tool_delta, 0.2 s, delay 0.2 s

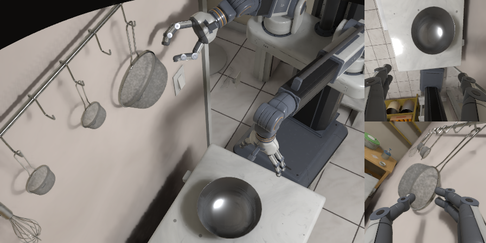R -101 919 821, -81 12 -58, -45 -76 47, 37, tips 0 -28 146, 12 26 146, -12 26 146. L 157 1241 625, 0 100 0, -76 0 65, 126, tips 0 75 145, 12 -74 147, -12 -74 147. Camera 1603, -7 85 53, 100 8 0

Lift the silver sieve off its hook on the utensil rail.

R548540508488527546501t500500500i500501500m500501500 L500500500
